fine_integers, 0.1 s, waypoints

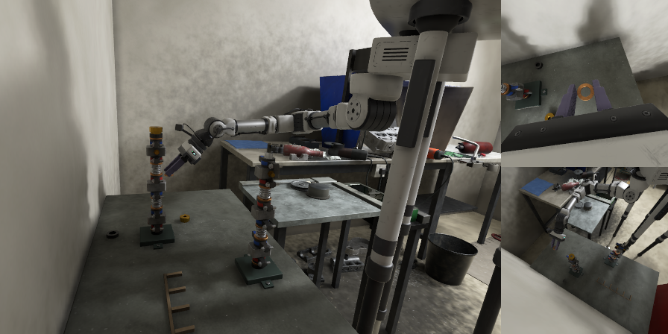R 807 256 892, 36 61 -70, 86 -51 0, 31. Base. Camera 34 835 1167, 57 -78 -25, -79 -60 8
80690,25585,89243,-22511,-12869,-9408,3057,0,0,0

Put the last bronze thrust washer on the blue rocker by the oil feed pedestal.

68606,26168,96372,-18404,-16926,-7686,106,-28,-51,0
